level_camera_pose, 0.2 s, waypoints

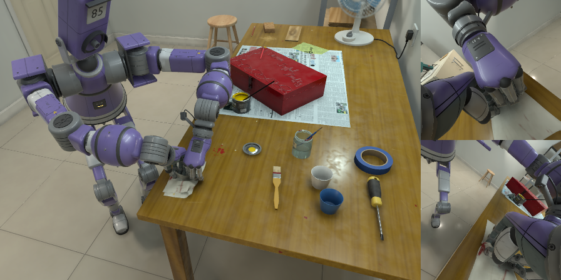R -161 753 757, 4 100 1, 31 -2 95, 0, tips 15 34 122, 21 50 124, 4 48 125, -13 47 121. L -102 752 738, -5 100 -1, 31 2 95, 0, tips 21 -33 123, 21 -47 125, 5 -46 125, -13 -47 122. Camera 767, -4 63 77, 100 6 0
R460688439504600501531498595000t500500500i500500500m500500500r500500500 L475688434495600499531502595000t500500500i500500500m500500500r500500500

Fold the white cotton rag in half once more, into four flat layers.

R459690439503600501532498595000t504531486i498483492m502488493r501496498 L475690435495600500531501595000t500466484i497522489m500510495
